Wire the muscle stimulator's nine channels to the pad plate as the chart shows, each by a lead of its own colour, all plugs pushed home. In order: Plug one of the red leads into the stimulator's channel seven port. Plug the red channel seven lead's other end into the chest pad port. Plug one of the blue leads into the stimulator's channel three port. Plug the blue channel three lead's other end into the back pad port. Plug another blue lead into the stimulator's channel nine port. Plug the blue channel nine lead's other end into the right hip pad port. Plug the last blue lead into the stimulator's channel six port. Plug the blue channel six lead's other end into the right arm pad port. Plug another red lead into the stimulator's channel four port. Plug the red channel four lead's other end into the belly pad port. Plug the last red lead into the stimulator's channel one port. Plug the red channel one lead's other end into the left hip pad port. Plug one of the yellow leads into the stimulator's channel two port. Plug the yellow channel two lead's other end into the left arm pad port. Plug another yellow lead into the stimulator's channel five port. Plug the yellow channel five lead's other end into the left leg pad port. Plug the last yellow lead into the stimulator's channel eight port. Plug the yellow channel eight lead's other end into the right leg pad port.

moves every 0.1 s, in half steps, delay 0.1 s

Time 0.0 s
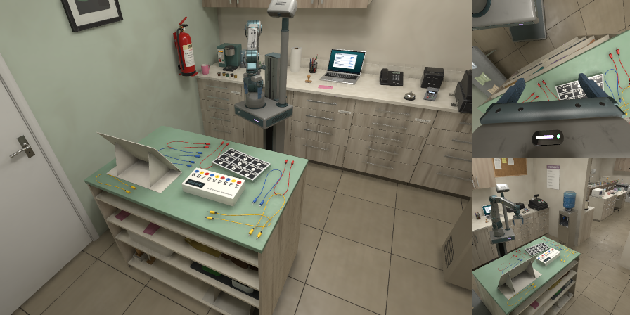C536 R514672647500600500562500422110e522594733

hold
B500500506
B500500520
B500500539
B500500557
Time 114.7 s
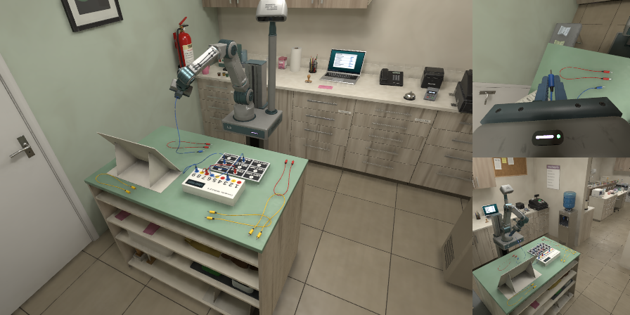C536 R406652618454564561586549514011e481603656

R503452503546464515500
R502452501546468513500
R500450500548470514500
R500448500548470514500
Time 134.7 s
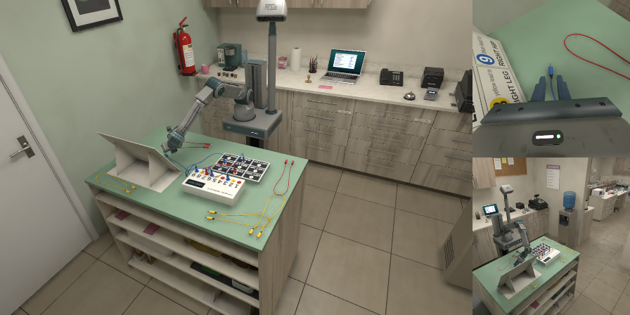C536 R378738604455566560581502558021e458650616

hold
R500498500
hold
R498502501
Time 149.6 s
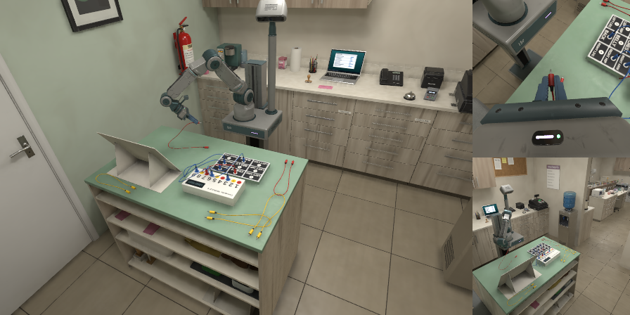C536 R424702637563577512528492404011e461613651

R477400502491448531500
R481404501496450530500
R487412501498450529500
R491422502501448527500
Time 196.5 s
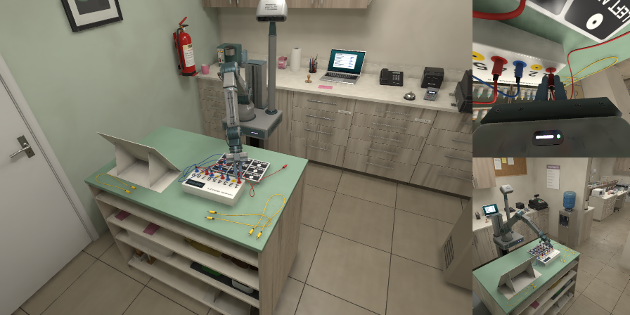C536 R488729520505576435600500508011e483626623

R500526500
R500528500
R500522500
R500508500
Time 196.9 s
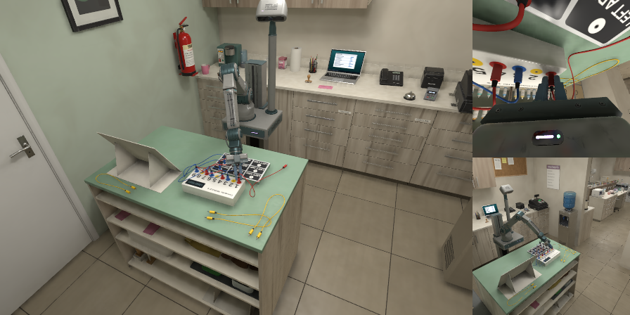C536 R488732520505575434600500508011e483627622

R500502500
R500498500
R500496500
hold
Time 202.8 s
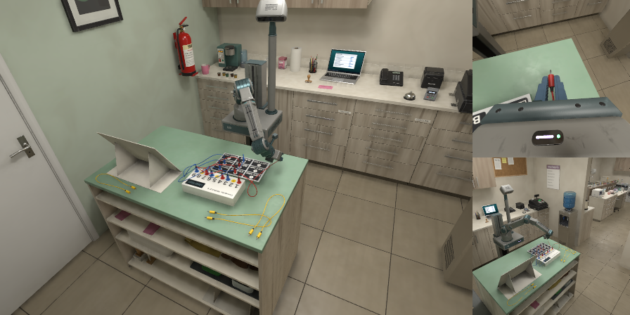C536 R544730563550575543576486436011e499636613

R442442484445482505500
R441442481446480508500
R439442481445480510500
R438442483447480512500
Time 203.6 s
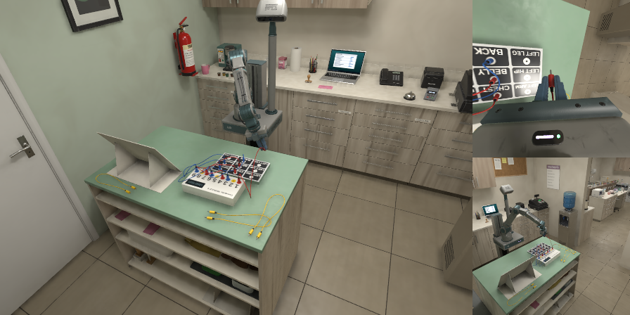C536 R521709556533594488592465481011e493609641

R462506487450480521500
R466534486452480524500
R472558490452480524500
R479574492451482526500
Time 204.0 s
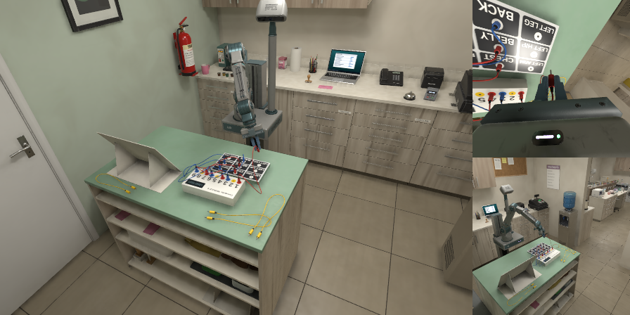C536 R514712554523589461597477504011e491606646

R485578496455484527500
R492568498465488521500
R496556499475492514500
R496552499487496509500
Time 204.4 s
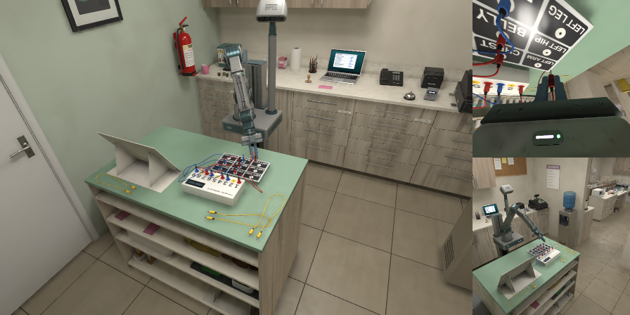C536 R511726553514578440598497519011e489610639

R498552499
R501536498
hold
R498500501
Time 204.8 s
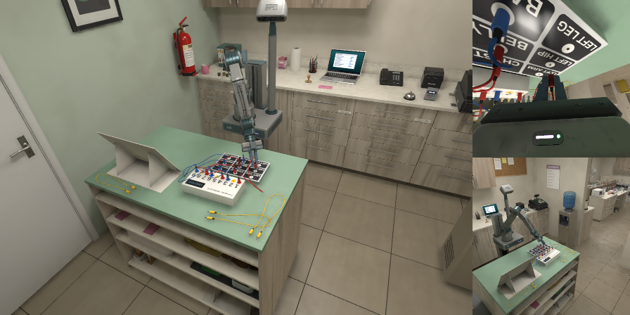C536 R511734553512577437598500520011e488614634

hold
hold
hold
R500508500498500499500
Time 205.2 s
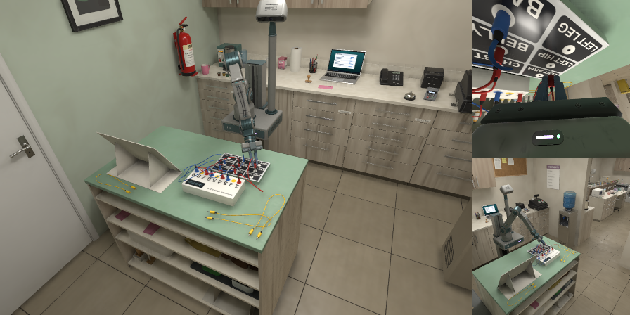C536 R511734553512577437598500520011e488614634

R500516500496500499500
R500518500
R500512500
R502512501
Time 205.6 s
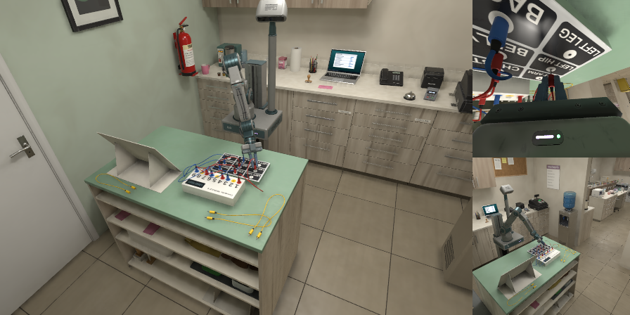C536 R511737553513576436598500520011e487616632

R500516500
R500522500
R500526500
R500524500
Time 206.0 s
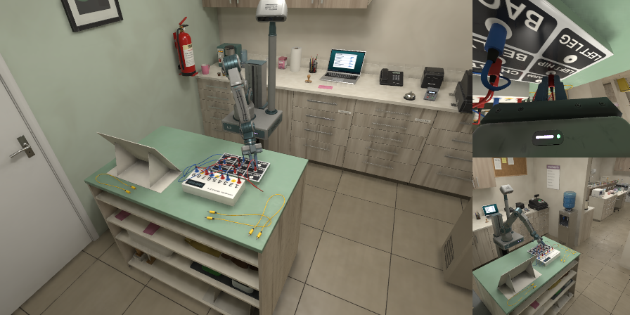C536 R511739553513575435598500520011e486618630

R500526500
R501516498
R500508500
R500502500
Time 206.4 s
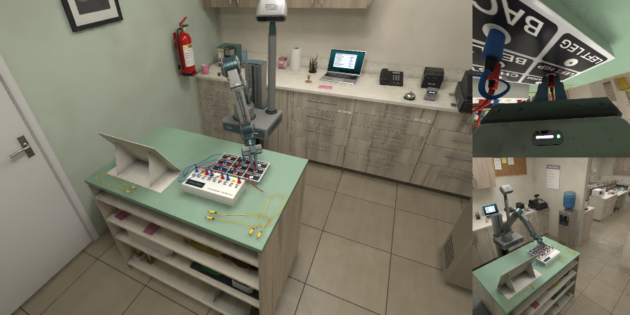C536 R511740553513575435598500520011e486619629

R500498500
R500496500
hold
hold
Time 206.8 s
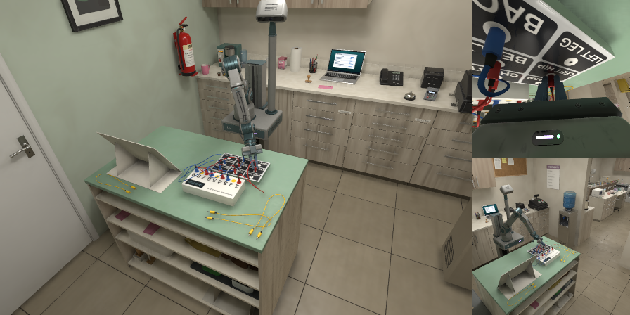C536 R511740553513576436598500520011e487619629

hold
hold
hold
hold
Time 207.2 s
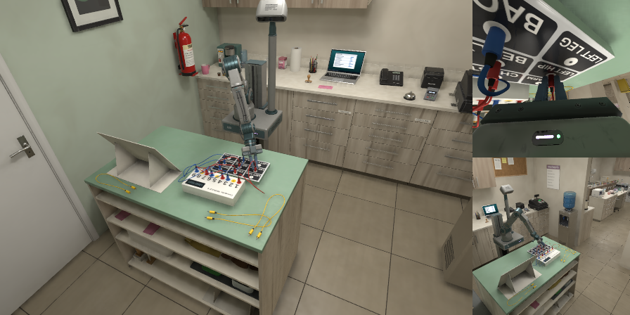C536 R511740553513576436598500520011e487619629

hold
hold
hold
hold
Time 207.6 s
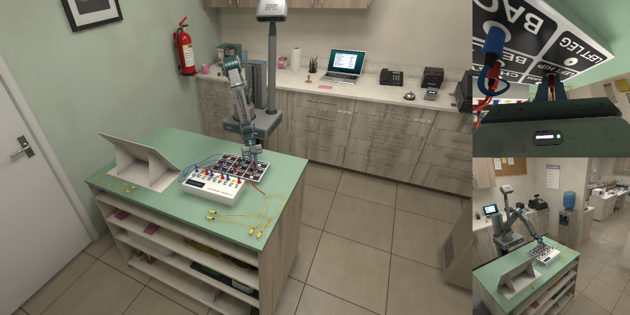C536 R511740553513576436598500520011e487619629

hold
hold
hold
hold
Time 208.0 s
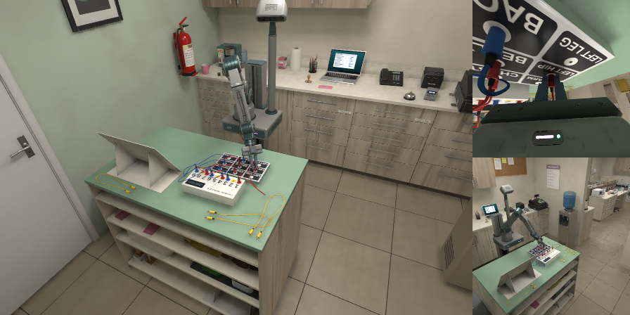C536 R511740553513576436598500520011e487618629

hold
hold
hold
hold
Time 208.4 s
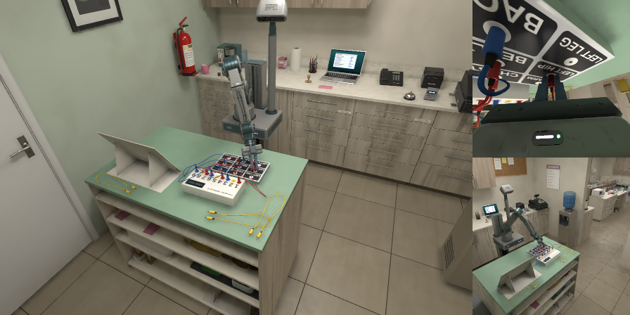C536 R511740553513576436598500520011e487618629

R500496500498500499510
hold
hold
hold
R499502502
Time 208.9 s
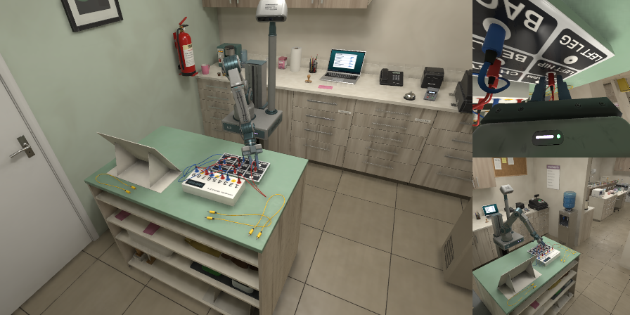C536 R511740552513575435598500520021e487618630

R496482515
R493452531
R488416549502504501500
R485394560504510499500
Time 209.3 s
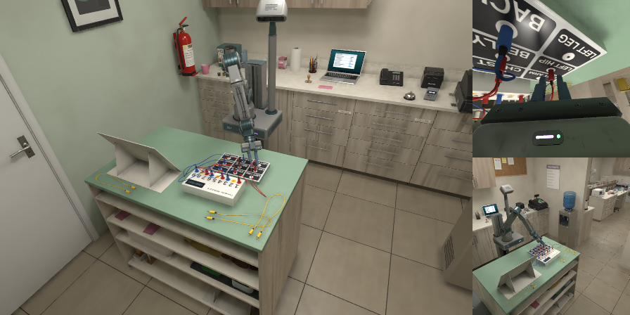C536 R510731558512576436598500519021e487611638

R485386562507516498500
R483392562507520498500
R479408552506520500500
R478434542504516499500
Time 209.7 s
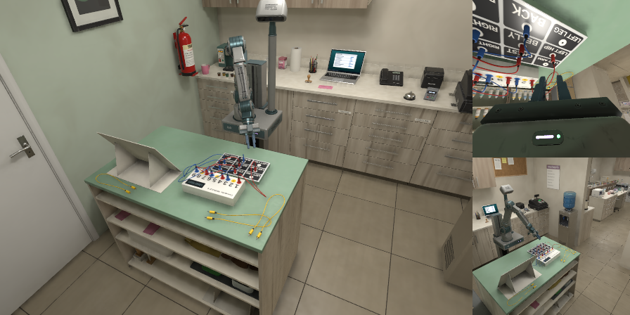C536 R506710570505578438600499507021e497598664

R477458531504512499500
R473470528504510499500
R476470526504510499500
R475470528504512499500
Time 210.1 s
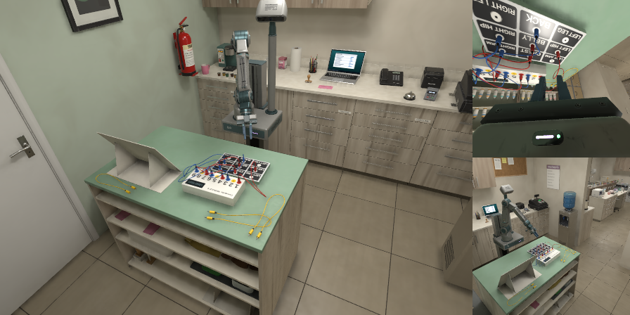C536 R502702576501579439600498499021e501595676

R470468531504512501500
R455462541504516501500
R441452554504520501500e462494583
R430444565504522499500
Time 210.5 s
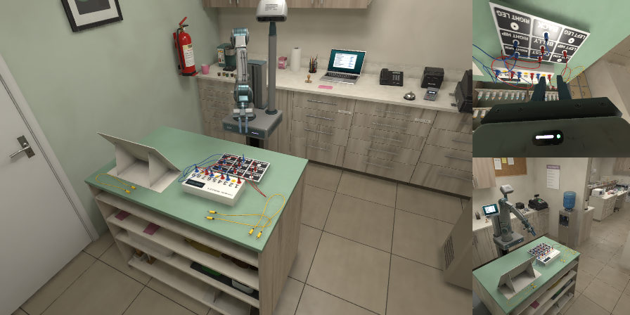C536 R494695584495581442599498489021e498594689

R421436573504524499500
R411430581504528501500
R409426587503530503500
R412426585503530503500
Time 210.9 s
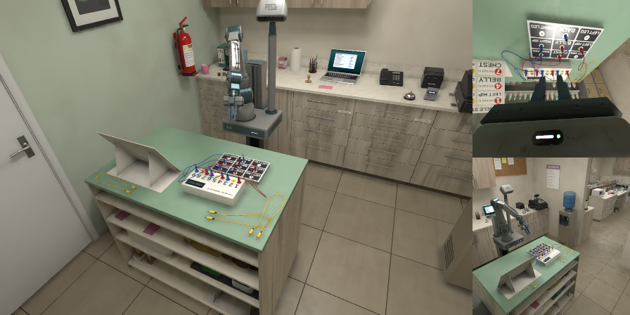C536 R478681600485582445596499471021e491596712

R413428581502528501500
R424438572502524501500e495530584
R441452556501520502500e500524560
R463468535501512502500e503514534
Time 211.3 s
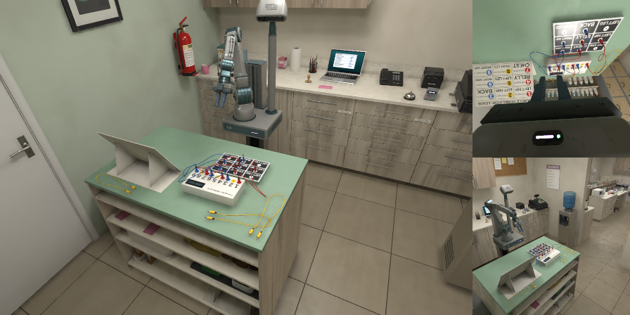C536 R463669615475583449589499455021e489602730

R484484514
R497496503500502500500
R500500500
hold
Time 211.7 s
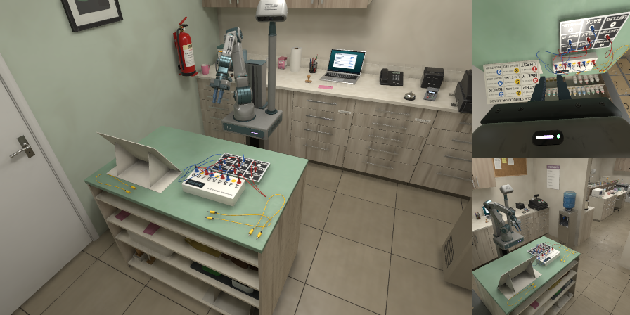C536 R461667617473582450588500453021e490603732

R500500500 B499500500
B492500500
B477500500
B460500499
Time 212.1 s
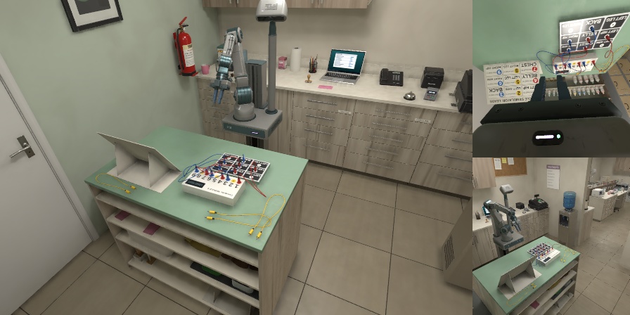C536 R462668619474583450588500453021e492603735

B449500497
B447500497
B454501497
B468501498
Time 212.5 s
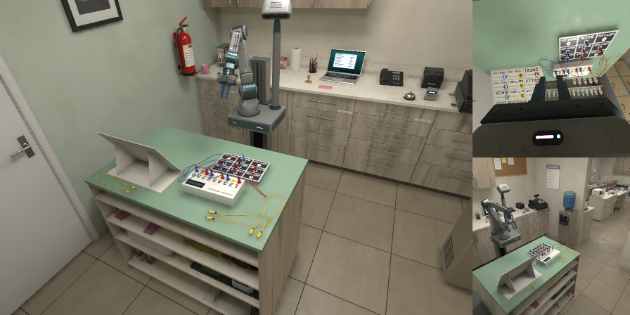C536 R472667638473582450588500453021e501603753

hold
B498500507
B502500513
B501500521
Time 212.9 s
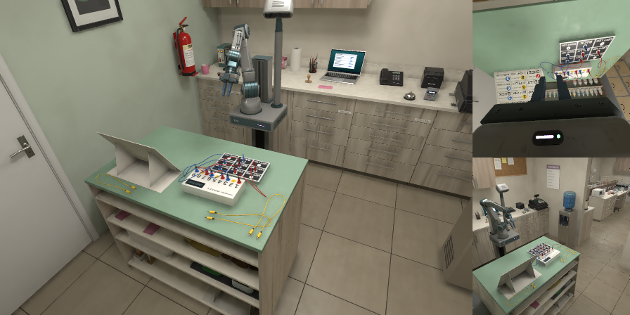C536 R473667640474583450588500453021e503603756

R503498503 B500500528
B500500535
B500500541
B500500547
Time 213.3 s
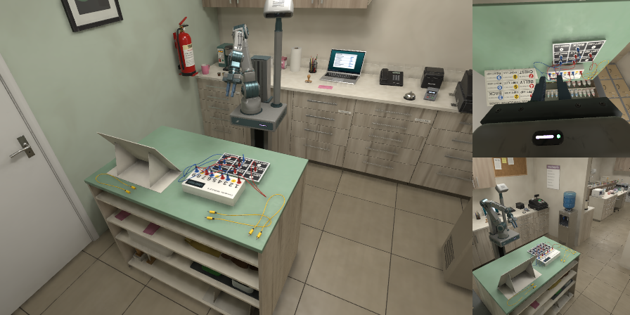C536 R482667637478582448592500461021e500603754

B500500553
B500500559
B500500564
B500500569
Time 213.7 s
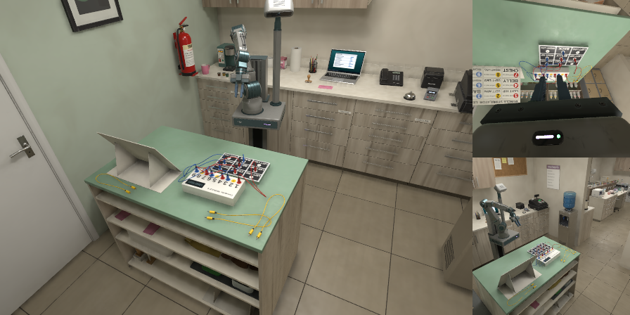C536 R497667632487582445597500476021e497603751

R502500501 B500500574
B500500579
B500500583
B500500586
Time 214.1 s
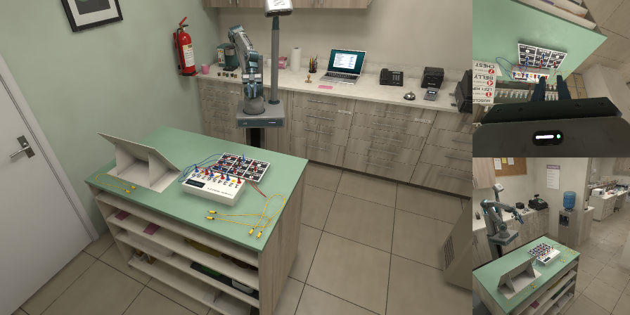C536 R518667629499582443600500498021e493603745

B500500589
B500500591
B500500593
B500500593
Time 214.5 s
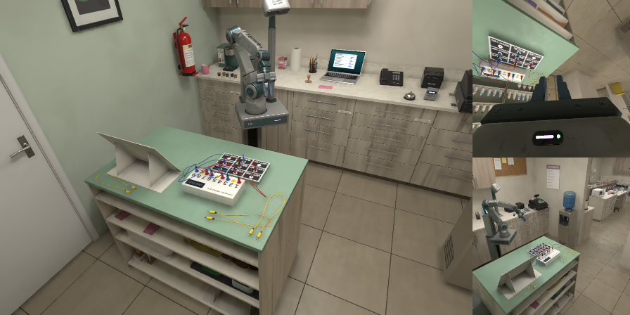C536 R543667632513582445597500522021e490603738

B500500593
B501500593
B501500592
B500500591
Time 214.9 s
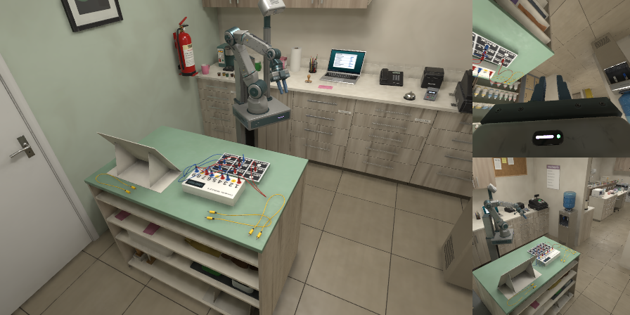C536 R567667641526582450589500546021e488603730

B500500588
B500500585
B500500581
B500500577
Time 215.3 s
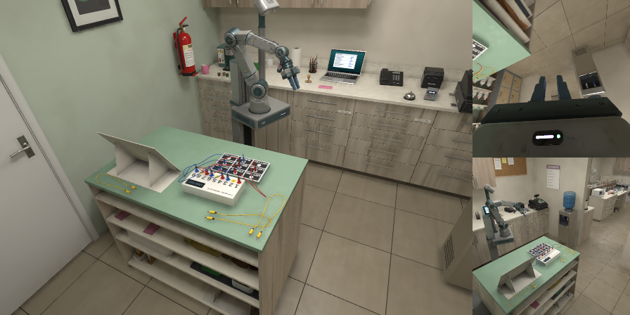C536 R586667654537582457575500566021e489603722

B500500573
B500500568
B500500563
B500500556
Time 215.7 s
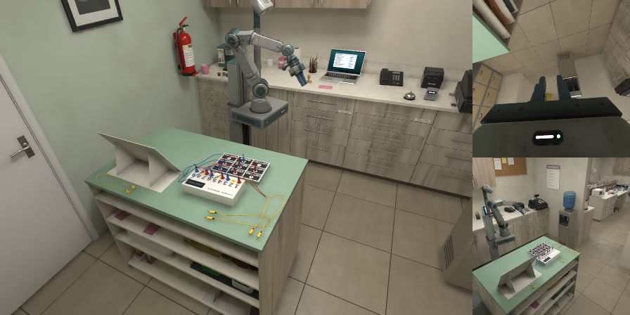C536 R599667668545582465561500579021e491603717

B500500550
R501500498 B500500543
B500500537
B500500529
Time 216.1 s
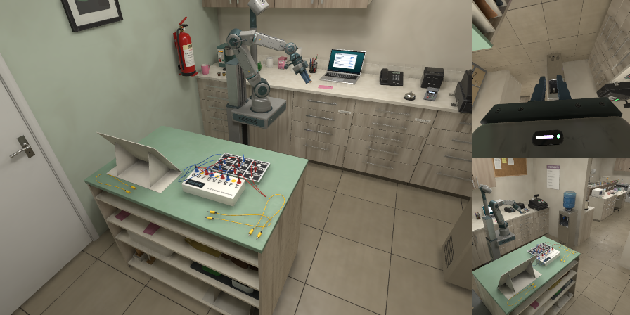C536 R606667679549582471551500586021e493603713

B500500522
R498500499 B500500515
R499500498
B503500502
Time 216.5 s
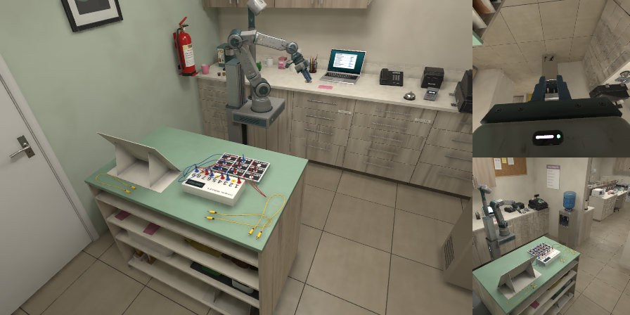C536 R608667683550582474547500588021e493603712

B509500499
B518500499
B527500500
B536500500
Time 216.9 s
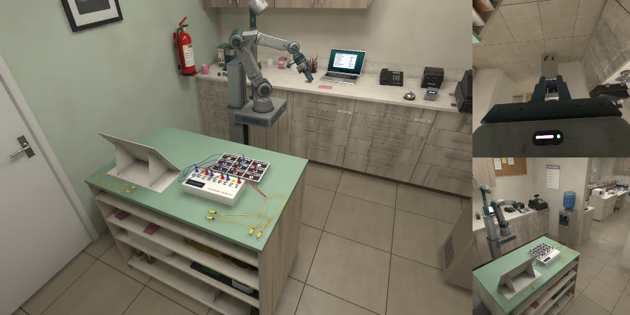C536 R613667680550582474547500588021e499603709

B543500501
B550500500
B557500501
B563500500
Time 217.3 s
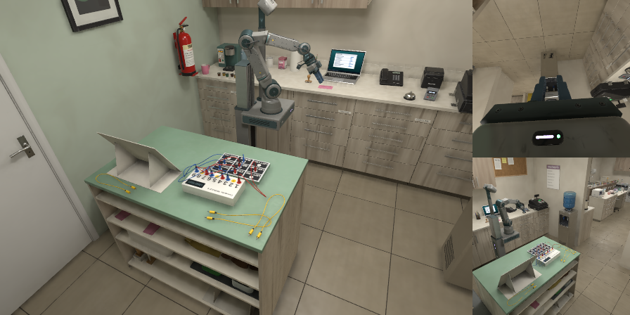C536 R630667671550582474547500588021e516603700

B568500500
B571500500
B574500500
B576500501
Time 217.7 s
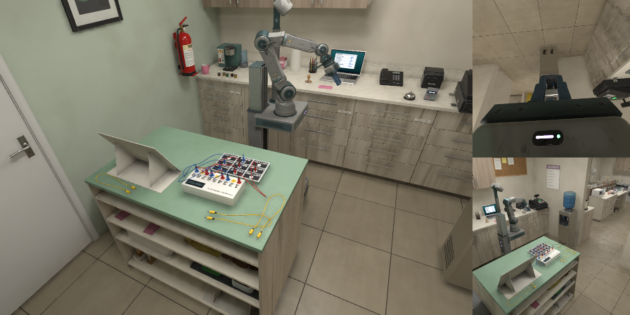C536 R655667658550582474547500588021e540603687

B578500501
B577500501
B576500500
B573500500
